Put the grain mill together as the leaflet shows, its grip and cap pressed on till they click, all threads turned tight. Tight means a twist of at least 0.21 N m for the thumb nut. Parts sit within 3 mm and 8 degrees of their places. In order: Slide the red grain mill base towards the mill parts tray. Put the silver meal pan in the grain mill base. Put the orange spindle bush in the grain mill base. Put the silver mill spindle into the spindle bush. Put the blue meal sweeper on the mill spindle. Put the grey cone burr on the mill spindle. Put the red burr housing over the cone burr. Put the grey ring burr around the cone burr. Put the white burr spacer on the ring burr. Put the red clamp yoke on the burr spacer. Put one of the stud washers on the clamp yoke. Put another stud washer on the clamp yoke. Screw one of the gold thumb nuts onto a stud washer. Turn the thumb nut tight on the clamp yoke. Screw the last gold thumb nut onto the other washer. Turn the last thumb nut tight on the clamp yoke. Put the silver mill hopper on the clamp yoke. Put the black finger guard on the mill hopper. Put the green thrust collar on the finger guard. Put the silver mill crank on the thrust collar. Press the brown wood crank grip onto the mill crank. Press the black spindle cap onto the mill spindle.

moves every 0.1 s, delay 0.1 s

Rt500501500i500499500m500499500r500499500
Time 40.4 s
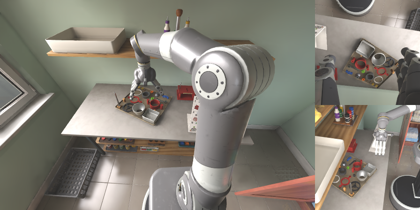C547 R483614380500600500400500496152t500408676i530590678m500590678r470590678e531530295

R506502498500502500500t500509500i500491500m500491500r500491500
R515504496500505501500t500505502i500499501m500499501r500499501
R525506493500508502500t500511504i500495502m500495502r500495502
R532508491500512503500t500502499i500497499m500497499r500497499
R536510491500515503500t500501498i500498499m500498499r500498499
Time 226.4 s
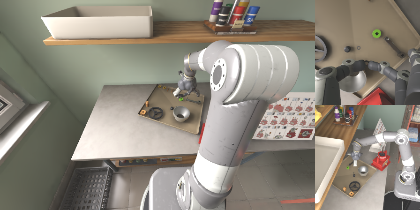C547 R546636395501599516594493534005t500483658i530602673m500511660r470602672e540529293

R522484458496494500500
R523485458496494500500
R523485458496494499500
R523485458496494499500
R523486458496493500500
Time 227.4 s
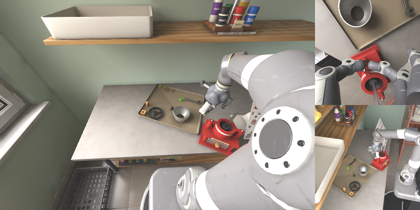C547 R570621348499600506581497559005t500483658i530600673m500511660r470601674e536524256

R507510487496493499500
R504510495497496500500m500496498
Rt500502499i500503498m500497498r500503498
Ri500506497r500506497
Ri500507496r500507496
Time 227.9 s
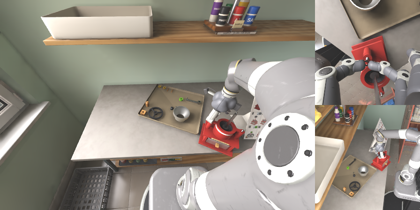C547 R575624341499600500575500566005t500483658i530601673m500511660r470601673e536524255

Ri500506497r500506497
R500501500
R500503500
R500505501499499499500i500502499r500502498
R501505501
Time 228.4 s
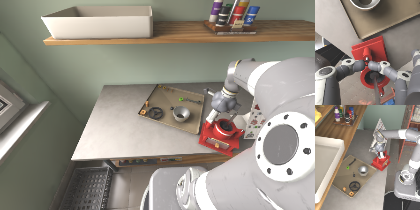C547 R575625341500600500575500566005t500483658i530609669m500511660r470609669e536524255

R500503501
R500501500
hold
hold
R500501500
R500502500
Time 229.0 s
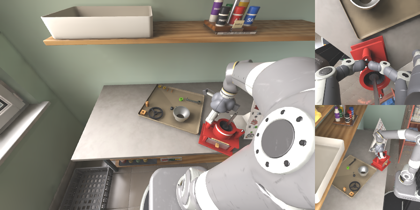C547 R575626341500600499574500567005t500483658i530611668m500511660r470611667e537524257

R500503500
R500504500
R500504500
R500504500
R500503500
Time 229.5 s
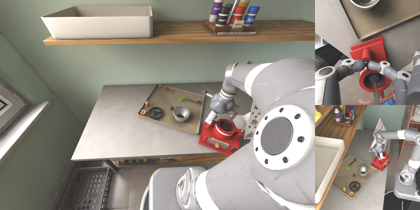C547 R575628341500600499574500567005t500483658i530611668m500511660r470611667e537524257

R501503500
R501503500
hold
R500500500
hold
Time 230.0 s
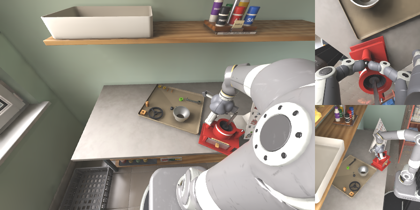C547 R575630341500600499574500567005t500483658i530611668m500511660r470611667e537524258

hold
Rt500501499m500499499
Rt500499500m500499500
Rt500498500m500502500
Rt500497500m500503500
Rt500496500m500505500
